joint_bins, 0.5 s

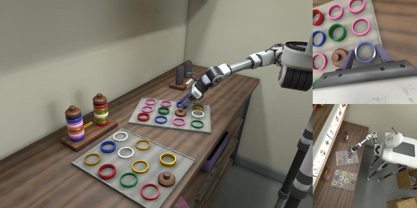R joints 80 89 -108 132 -130 46 45, 703 -30 28, 59 25 -77, 38 -92 -1, 64. Torso joints 642. Base. Camera 241 943 588, 48 -74 -47, -83 -55 3

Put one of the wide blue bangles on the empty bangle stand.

128 136 135 131 138 129 128 123 129 128 128 128
